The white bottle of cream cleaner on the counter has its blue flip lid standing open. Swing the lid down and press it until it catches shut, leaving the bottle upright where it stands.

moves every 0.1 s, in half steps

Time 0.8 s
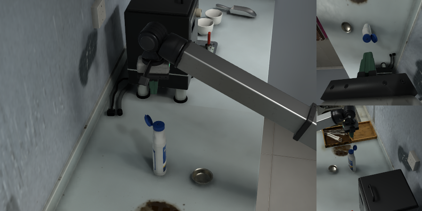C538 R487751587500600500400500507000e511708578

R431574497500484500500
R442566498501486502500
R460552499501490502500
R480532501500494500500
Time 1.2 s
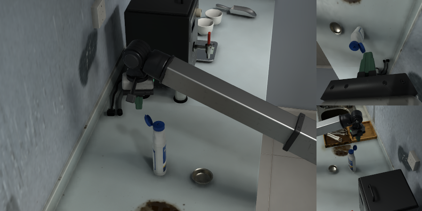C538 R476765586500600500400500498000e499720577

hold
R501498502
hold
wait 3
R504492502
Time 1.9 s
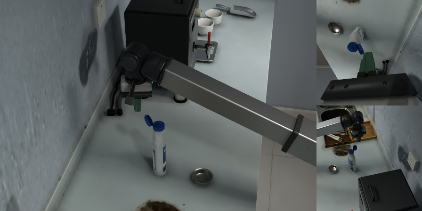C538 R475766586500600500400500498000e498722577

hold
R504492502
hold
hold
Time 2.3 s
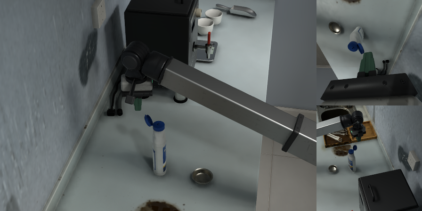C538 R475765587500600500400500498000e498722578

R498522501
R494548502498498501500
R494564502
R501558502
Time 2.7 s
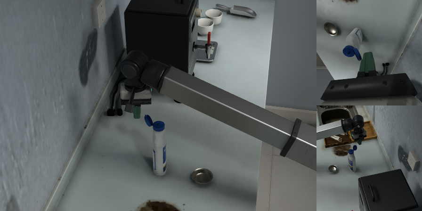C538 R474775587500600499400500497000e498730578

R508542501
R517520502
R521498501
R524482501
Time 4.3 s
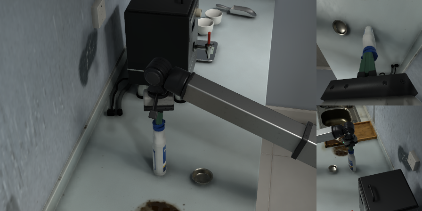C538 R492781587500600499400500497000e515736578

R503518500
R503514500
R500514500
hold
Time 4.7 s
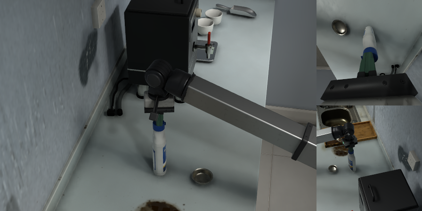C538 R492782587500600500400500497000e515738578

hold
R500518500
R500526500
hold
R500526500
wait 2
R503504500
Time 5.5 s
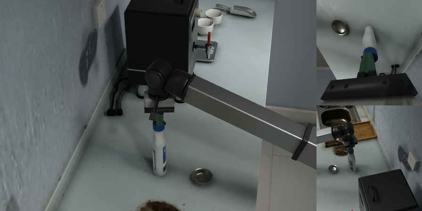C538 R492782587500600500400500497000e515739578

R503480500
R503446500
R506414501500500503540
R506404501501500502540
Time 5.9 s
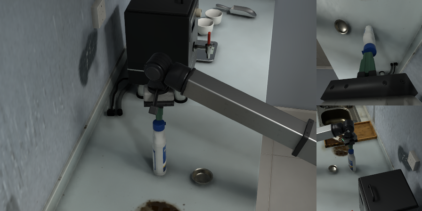C538 R492773587499600500400499497000e515730578

R503410500500500500540
R503426500500500500540
R503446500500500500540
R503470500500500500526
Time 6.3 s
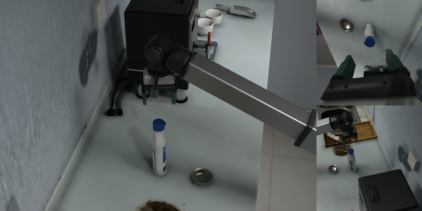C538 R492759587499600500400499497080e515717578

R501486502
hold
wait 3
R503498500
hold
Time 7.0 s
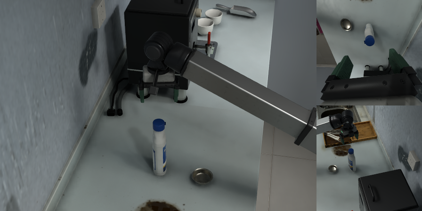C538 R492758587500600500400500497094e515716578

R502498499
hold
hold
hold
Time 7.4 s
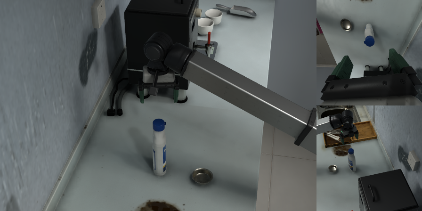C538 R492758587500600500400500497094e515716578

hold
hold
hold
hold
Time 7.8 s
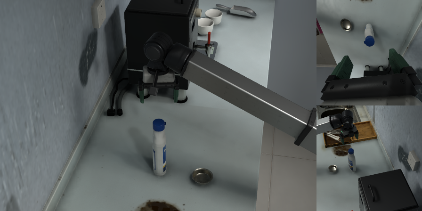C538 R492758587500600500400500497094e515716578

hold
hold
hold
hold
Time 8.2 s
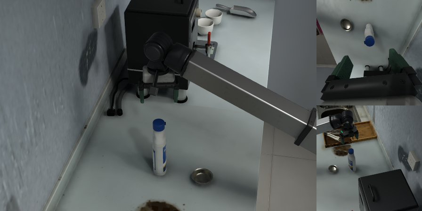C538 R492758587500600500400500497094e515716578

done
